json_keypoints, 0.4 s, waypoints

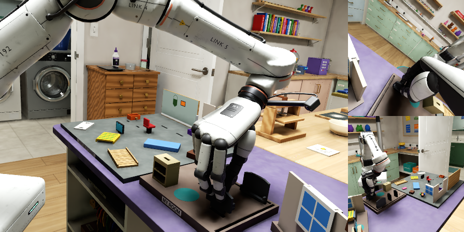R 592 76 77, -4 -3 -100, -77 -64 5, 1, tips 21 54 176, 34 76 178, 9 75 178, -15 61 80, -31 60 72. Base. Camera 473 -488 378, 2 97 -26, 100 1 10
{"arm": {"points": [596.7, 79.5, 196.8, 599.7, 82.8, 76.4, 583.8, 69.6, 77.4], "thumb": [21.1, 53.6, 175.9], "index": [33.8, 76.0, 177.6], "middle": [8.9, 75.2, 178.2], "ring": [-14.5, 61.0, 79.6], "little": [-31.3, 59.7, 72.3]}, "base": [0.0, 0.0, 0.000]}

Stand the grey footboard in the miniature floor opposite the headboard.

{"arm": {"points": [597.9, 79.3, 192.6, 599.4, 82.9, 72.2, 584.2, 70.0, 73.3], "thumb": [22.0, 70.2, 170.2], "index": [32.0, 68.2, 174.7], "middle": [8.2, 65.9, 173.1], "ring": [-14.8, 61.4, 79.3], "little": [-30.5, 59.2, 72.6]}, "base": [0.0, 0.1, 0.000]}
